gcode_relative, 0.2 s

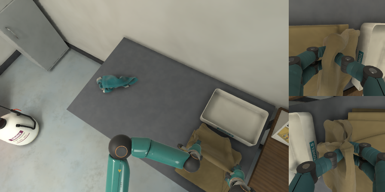R 547 -112 145, 49 -1 -87, -87 1 -49, 3, tips 0 4 143, 12 23 145, -12 25 146. L 551 95 143, 48 0 -88, 88 0 48, 4, tips 0 3 143, 12 -17 145, -12 -18 144. Base. Camera 347 166 1170, 28 29 -92, 54 -84 -10

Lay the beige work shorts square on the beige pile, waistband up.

T1 G91 G1 X-14.4 Y-0.1 Z-9.8 A0.1 B-0.3 C0.0 S0.0
T2 G91 G1 X-14.7 Y-0.6 Z-9.8 A-0.2 B-0.8 C0.0 S0.0
